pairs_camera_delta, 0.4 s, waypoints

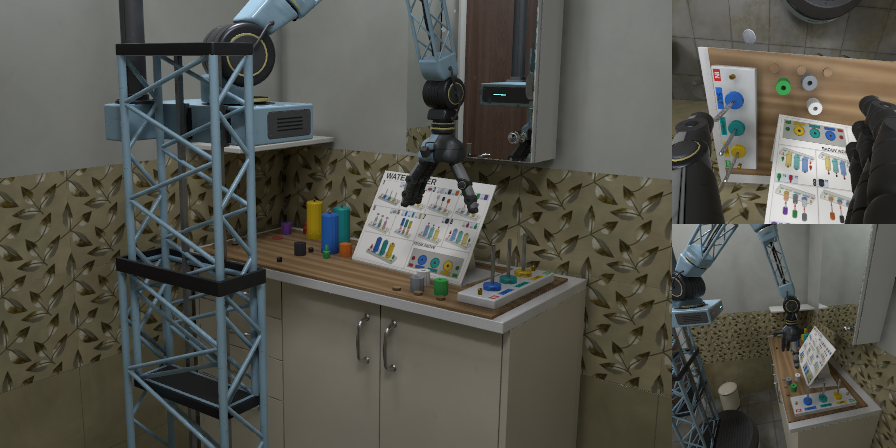R 272 -59 2090, 0 98 20, -78 -13 61, 152, tips 0 -92 176, 30 90 178, 0 90 178, -30 90 178. Base. Camera 1493, 0 -98 -20

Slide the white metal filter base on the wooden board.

position x=-1 y=+1 z=-2 rotation rx=+0.2 ry=+0.0 rz=-0.1 thumb thumb_x=+0 thumb_y=+0 thumb_z=+0 middle middle_x=+0 middle_y=+0 middle_z=+0 ring ring_x=+0 ring_y=+0 ring_z=+0 | base forward=+46 left=+2 turn_left=+4.2
